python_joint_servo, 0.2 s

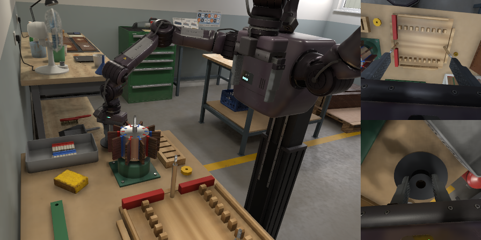R joints 97 34 -125 72 -62 15 -97, 572 -276 45, -1 0 -100, 72 -69 -1, 39. L joints -3 146 35 115 -78 60 142, 375 238 424, 0 0 -100, 0 100 0, 110. Torso joints 778. Base. Camera 812 688 609, -45 -79 -43, -89 46 9
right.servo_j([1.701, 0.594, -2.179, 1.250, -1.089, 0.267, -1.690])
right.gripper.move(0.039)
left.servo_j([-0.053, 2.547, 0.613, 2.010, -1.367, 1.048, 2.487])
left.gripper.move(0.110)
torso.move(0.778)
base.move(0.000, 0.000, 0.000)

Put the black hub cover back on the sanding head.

right.servo_j([1.760, 0.616, -2.166, 1.291, -1.142, 0.280, -1.689])
right.gripper.move(0.029)
left.servo_j([-0.051, 2.545, 0.613, 2.012, -1.367, 1.048, 2.487])
